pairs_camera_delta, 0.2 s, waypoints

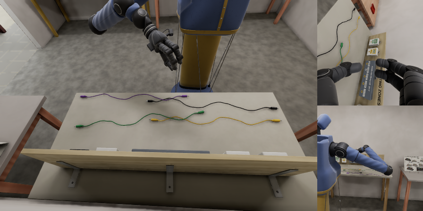R 80 -166 623, 59 80 -3, 4 -7 -100, 31, tips 0 -31 159, 15 23 160, -15 23 160. Camera 1570, -6 -56 -83

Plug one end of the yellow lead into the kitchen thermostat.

position x=+38 y=+16 z=+6 rotation rx=-3.8 ry=-8.3 rz=+0.8 grip=-6 thumb thumb_x=+0 thumb_y=+5 thumb_z=+0 index index_x=+0 index_y=-1 index_z=+0 middle middle_x=+0 middle_y=-1 middle_z=+0
